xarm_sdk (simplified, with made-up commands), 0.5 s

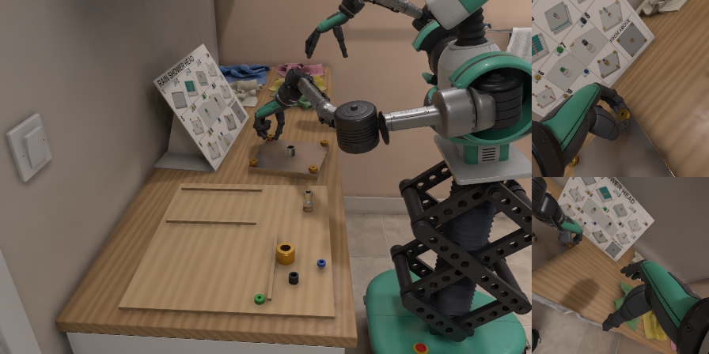R 400 -328 239, 0 0 -100, 100 0 0, 96, tips 15 -12 123, 21 106 124, 4 106 125, -13 107 122, -28 104 102. L 572 -123 37, -1 -1 -100, -93 37 1, 21, tips 17 -30 123, 24 -67 125, 6 -65 124, -9 -40 62, -21 -40 56. Base. Camera 446 1185 625, 10 -87 -49, -100 -10 -3
right.set_servo_cartesian([399.8, -327.7, 238.6, -179.8, -0.1, 90.0])
right.set_gripper_position(850)
right.move_thumb(15.0, -12.0, 123.1)
right.move_index(21.1, 105.7, 124.2)
right.move_middle(4.0, 106.3, 125.3)
right.move_ring(-12.5, 106.7, 121.6)
right.move_little(-28.1, 104.4, 102.2)
left.set_servo_cartesian([572.4, -123.3, 36.9, 179.7, -0.6, -111.9])
left.set_gripper_position(187)
left.move_thumb(16.5, -30.0, 123.3)
left.move_index(24.3, -67.3, 125.1)
left.move_middle(6.1, -65.0, 124.1)
left.move_ring(-9.5, -39.9, 62.2)
left.move_little(-21.3, -39.9, 56.1)
base.move(0.0, 0.0, 0.0)

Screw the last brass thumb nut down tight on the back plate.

right.set_servo_cartesian([399.6, -327.7, 238.7, -179.8, -0.2, 90.0])
left.set_servo_cartesian([572.9, -124.7, 37.7, 180.0, -0.1, -60.0])
left.set_gripper_position(17)
left.move_thumb(19.4, -62.8, 108.9)
left.move_index(21.5, -49.7, 119.0)
left.move_middle(5.1, -49.2, 117.8)
left.move_ring(-9.5, -39.8, 62.2)
left.move_little(-20.4, -38.9, 55.9)
